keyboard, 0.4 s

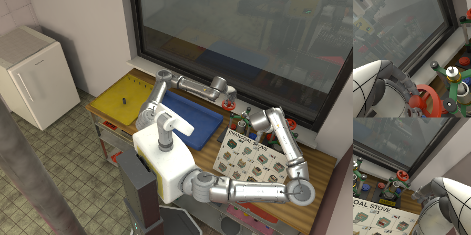R 435 1152 919, 0 100 0, 82 0 58, 104, tips 9 -10 133, 25 112 135, 6 113 135, -11 113 131. L 328 1310 1330, 0 100 0, -77 0 -64, 18, tips 15 -31 134, 26 -67 135, 7 -65 135, -11 -46 60. Base. Camera 2407, -1 74 67, 100 1 0

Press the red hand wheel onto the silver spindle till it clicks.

R> s1 L> d72 r21 s51 e5 x15 thumb -1 0 -1 index 0 1 -1
